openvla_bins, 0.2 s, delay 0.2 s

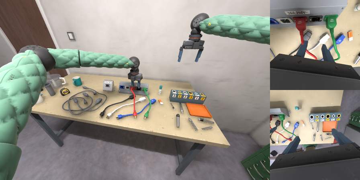R 371 -210 630, 0 84 55, 100 1 -1, 110. L 10 -34 786, 9 79 60, 89 21 -41, 48. Camera 542, 0 -84 -55

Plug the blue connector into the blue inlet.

128 128 128 128 128 128 255 135 142 112 148 147 128 111
